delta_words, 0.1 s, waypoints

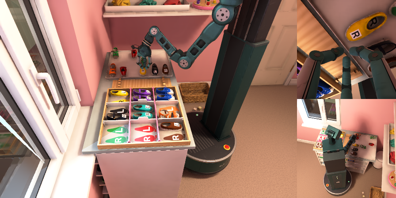R -31 669 1131, -2 100 4, 88 0 48, 14, tips 0 -15 153, 13 8 153, -13 7 153. Base. Camera 758, 0 65 76, 100 1 0

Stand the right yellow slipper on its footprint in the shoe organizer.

R right 4 down 4 away 56 cw 12 open 1t500500500i500500500m500500500 B500500500
